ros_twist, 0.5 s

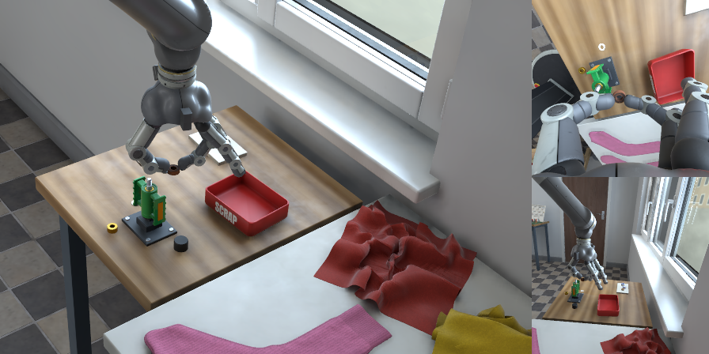R 542 -148 126, 0 0 -100, 71 -71 0, 14, tips 0 -21 158, 30 106 171, 0 16 160, -30 106 171. Base. Camera -487 -713 1007, 74 29 -60, 42 -91 8

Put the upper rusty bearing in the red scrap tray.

twist: {linear: {x: 0.123, y: -0.132, z: -0.065}, angular: {x: 0.00, y: 0.01, z: -1.69}}
gripper: {position: 0.000}
thumb: {thumb_x: 0.000, thumb_y: 0.000, thumb_z: 0.000}
index: {index_x: 0.000, index_y: -0.013, index_z: 0.006}
middle: {middle_x: 0.000, middle_y: 0.000, middle_z: 0.000}
ring: {ring_x: 0.000, ring_y: -0.011, ring_z: 0.005}
cmd_vel: {linear: {x: 0.000, y: 0.000}, angular: {z: 0.000}}
